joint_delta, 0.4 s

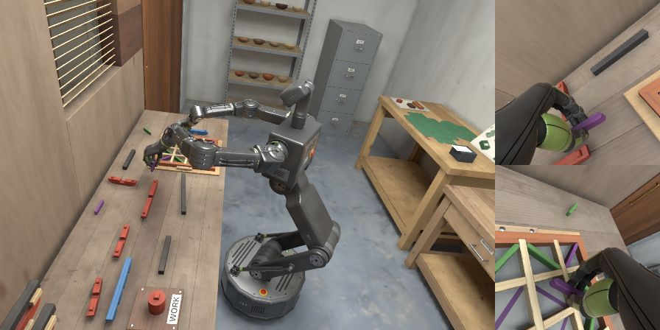R joints 91 -7 -94 50 56 -82 75, 631 40 77, -3 -10 -99, 96 -28 0, 6, tips 15 37 125, 25 57 125, 6 59 125, -10 42 57, -22 41 52. L joints 114 57 -120 97 64 -66 77, 561 365 94, 0 0 -100, -87 -50 0, 6, tips 15 -37 125, 24 -57 126, 7 -58 126, -10 -42 57, -22 -41 52. Torso joints 373. Base. Camera -332 1327 984, 33 -77 -54, -87 -48 14

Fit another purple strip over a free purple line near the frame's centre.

R481482505482481513498494t502508498i499495498m500497499r500499501l501500501 L499500500500500501501494t501490497i499505498m500505498r500500500l501501501 B500500500
